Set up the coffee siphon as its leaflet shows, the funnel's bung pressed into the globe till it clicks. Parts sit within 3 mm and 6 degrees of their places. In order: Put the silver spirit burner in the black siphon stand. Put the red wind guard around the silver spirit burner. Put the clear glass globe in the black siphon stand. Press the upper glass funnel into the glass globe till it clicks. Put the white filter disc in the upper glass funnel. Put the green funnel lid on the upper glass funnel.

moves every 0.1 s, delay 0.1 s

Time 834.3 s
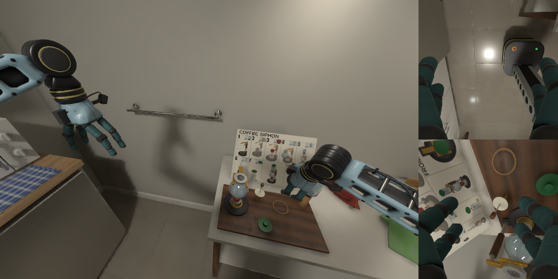C533 R580609340508591540446538425068t519458631i519542631m481542631r481458631e619571256 L418561336500600500598500481112t519566631i519434631m481434631r481566631e385534272

R546493516489540516500
R547495516488541514500
R547496516488541513500
R547498517487542511500
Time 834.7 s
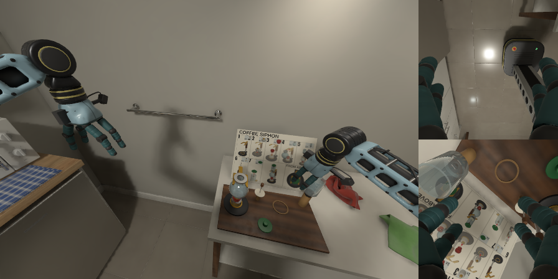C533 R596607346505597524412515455068t519458631i519542631m481542631r481458631e616570260 L418561336500600500598500481112t519566631i519434631m481434631r481566631e385534272

R546501517487541509500
R544505516487540506500
R536509513489535504500
R527511509491528501500
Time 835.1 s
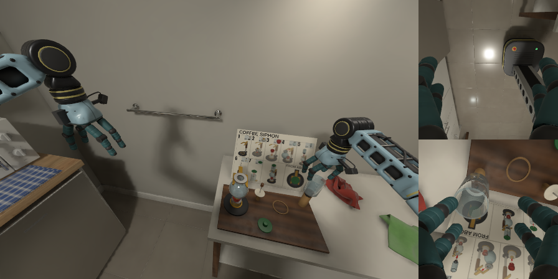C533 R611608352500600507400500499068t519458631i519542631m481542631r481458631e608567271 L418561336500600500598500481112t519566631i519434631m481434631r481566631e385534272

R516509504494518500500
hold
hold
R501500498
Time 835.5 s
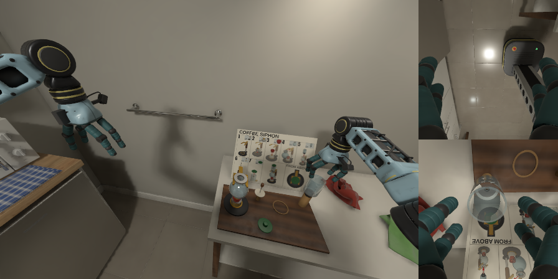C533 R616611353499600499402499520068t519458631i519542631m481542631r481458631e599563279 L418561335500600500598500481112t519566631i519434631m481434631r481566631e385534271

hold
hold
R500510498
R500520498
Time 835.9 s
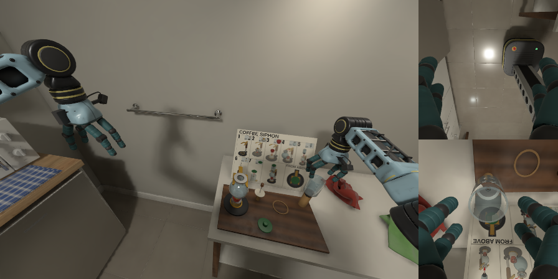C533 R616611354499600500402500520068t519458631i519542631m481542631r481458631e599563279 L418561335500600500598500481112t519566631i519434631m481434631r481566631e385534272

R500528498
R500529498
R500524498
R500517498t500506500i500494500m500494500r500506500
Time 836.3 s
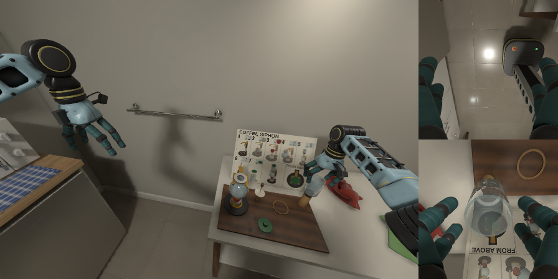C533 R617620354500600499402500520068t519458631i519542631m481542631r481458631e599567279 L418561335500600500598500481112t519566631i519434631m481434631r481566631e385534272

R500509498t500512500i500488500m500488500r500512500
R500504498t500512500i500488500m500488500r500512500
Ri500492500m500492500r500508500
Rt500509499i500486498m500486498r500514498
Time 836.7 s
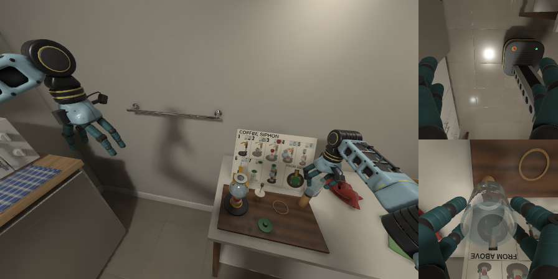C533 R617623354500600500402500520047t519469631i519532631m481532631r481468631e598568279 L418561335500600500598500481112t519566631i519434631m481434631r481566631e385534272

Rt500520493i500468489m500469489r500531489
R500500498t500531487i500454477m500455477r500544477
Rt500531487i500454475m500456476r500544476
Rt499528489i500456477m500458478r500541479
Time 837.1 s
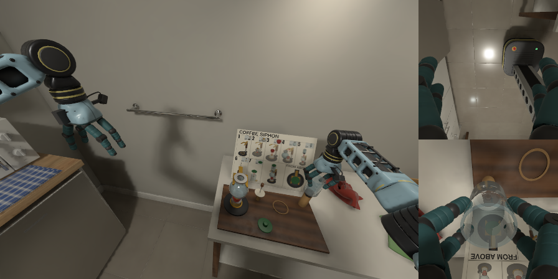C533 R617624354500600500402500520040t520473630i519529631m481527631r481474630e598569279 L418561335500600500598500481112t519566631i519434631m481434631r481566631e385534272

Rt499526490i500458479m500459479r500539480
Rt499525491i500459481m500461481r500537482
R499500497t499524491i500460481m500462482r500536483
Ri500461482
Rt499523492m500463483r500535484
hold
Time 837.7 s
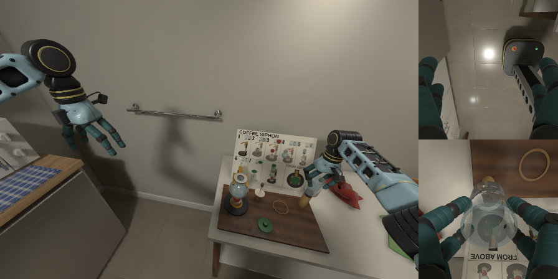C533 R617624353500600500402500520040t520473630i519529631m481527631r481474630e598569279 L418561335500600500598500481112t519566631i519434631m481434631r481566631e385534272

hold
R500496498
R500491498
R500477498
R499464497
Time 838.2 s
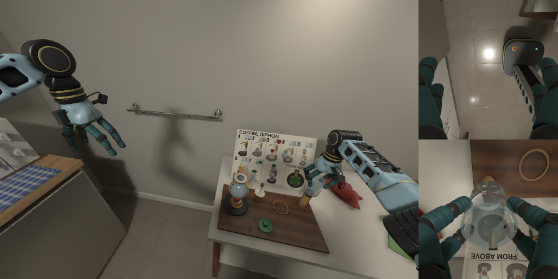C533 R616623353500600500402500520040t520473630i519529631m481527631r481474630e599569279 L418561335500600500598500481112t519566631i519434631m481434631r481566631e385534272

R498449497e502475501
R496440497
R489436498
R479438498500500500500
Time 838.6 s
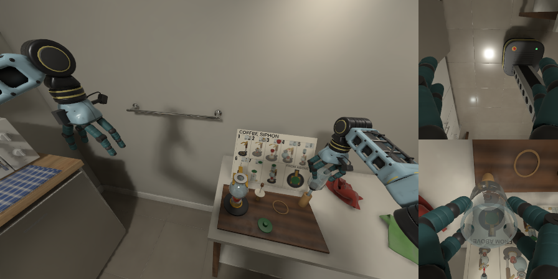C533 R616608353500600500402500520040t520473630i519529631m481527631r481474630e600562278 L418561335500600500598500481112t519566631i519434631m481434631r481566631e385534272

R467443498
R457450498
R449458498
R443465498
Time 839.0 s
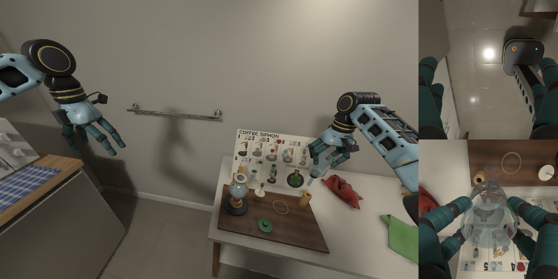C533 R607589353500600500402500520040t520473630i519529631m481527631r481474630e599555279 L418561335500600500598500481112t519566631i519434631m481434631r481566631e385534272

R438471499
R436477499e482487509
R434482499e481483508
R434485499e479480508
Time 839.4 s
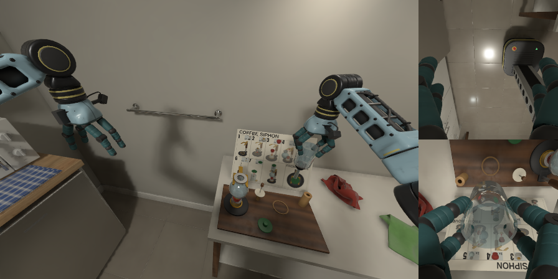C533 R588579353501600500402501520040t520473630i519529631m481527631r481474630e594552282 L418561335500600500598500481112t519566631i519434631m481434631r481566631e385534272

R433489498e476483509
R433492498e473484509
R432495499e468488510
R432497499e464492511
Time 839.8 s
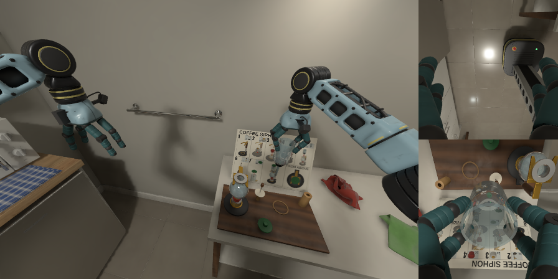C533 R566575353501600500402501520040t520473630i519529631m481527631r481474630e588546284 L418561335500600500598500481112t519566631i519434631m481434631r481566631e385534272

R433501499e461496512
R437505498
R450510498i501461482m501463483r501535485
R464513498i501461482m501463483r501535485
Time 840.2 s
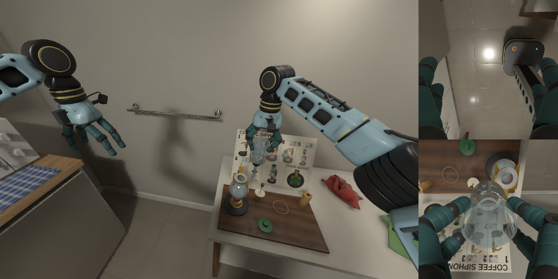C533 R543575354501600500402501520040t520473630i519529631m481527631r481474630e576543288 L418561335500600500598500481112t519566631i519434631m481434631r481566631e385534272

R480511498i501461482m501463483r501535485
R491506498i501461482m501463483r501535485
R498501498i501461482m501463483r501535485
Ri501461482m501463483r501535485
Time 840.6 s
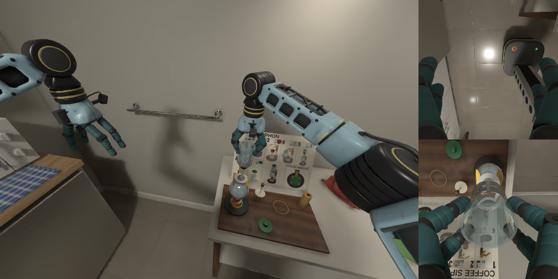C533 R534578353500600500402500520040t520473630i519529631m481527631r481474630e571545289 L418561335500600500598500481112t519566631i519434631m481434631r481566631e385534272

Ri501461482m501463483r501535485
Ri501461482m501463483r501535485
R501501498i501461482m501463483r501535485
R502504498501500501500i501461482m501463483r501535485
R503510498501500502500i501461482m502463483r502535485
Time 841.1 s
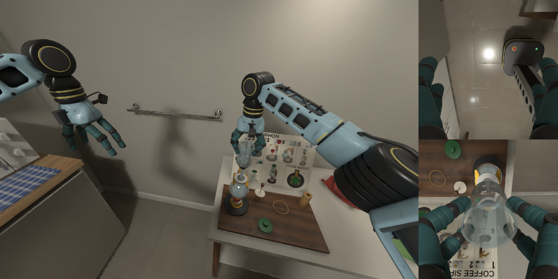C533 R534578354500600500402500520040t520473630i519529631m481527631r481474630e571545290 L418561335500600500598500481112t519566631i519434631m481434631r481566631e385534272

R503516498t498522493i502461482m502463483r502535485
R502522498i502461482m502463483r502535485
R501525498i502461482m502463483r502535485
R501526499t499523492i502461481m502463482r502535484
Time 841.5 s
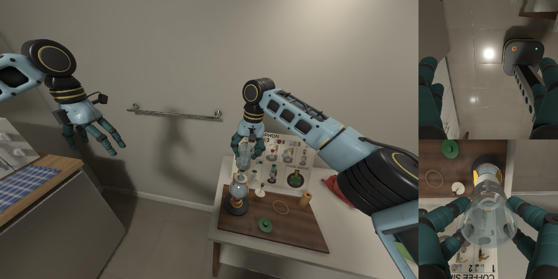C533 R534583353498600501402498520040t519473630i519529631m481527631r481474630e573548290 L418561335500600500598500481112t519566631i519434631m481434631r481566631e385534272

R501524499i502461481m502463482r502535484
R501521498i502461481m502463482r502535484
R501518498t499524492i502461481m502463482r502536484
R501514498i502461481m502462482r502536484
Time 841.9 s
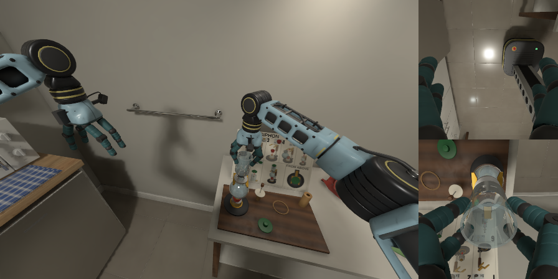C533 R534592354498600501402498520040t519473630i519528631m481527631r481474630e575553290 L418561335500600500598500481112t519566631i519434631m481434631r481566631e385534272

R501512498i502461481m502462482r502536484
R501510498i502461481m502462482r502536484
R501509498i502461481m502463482r502536484
R501508498i502461481m502463482r502536484
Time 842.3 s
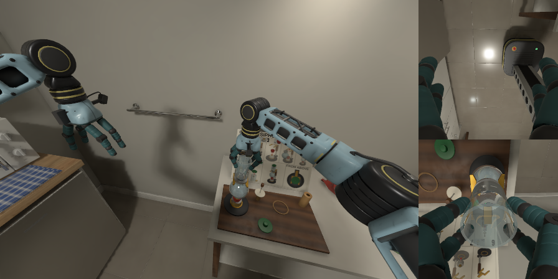C533 R534597354498600501402498520040t519473630i519528631m481527631r481474630e576555290 L418561335500600500598500481112t519566631i519434631m481434631r481566631e385534272

R501508498i502461481m502463482r502536484
R501508498i502461481m502463482r502536484
R501510498i502461481m502463482r502536484e499501501
R501512499i502461481m502463482r502536484
